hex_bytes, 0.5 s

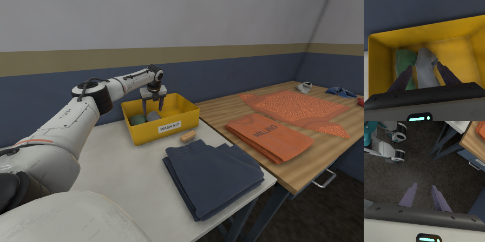R 434 234 -99, 3 98 18, 68 -15 72, 50. L -175 370 728, -20 91 36, 88 1 48, 83. Base. Head 43 31. Camera 456, 0 52 85, 100 0 0

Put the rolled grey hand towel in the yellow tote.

8008008008008008009BF76980D9B68008008005A3800800800800800
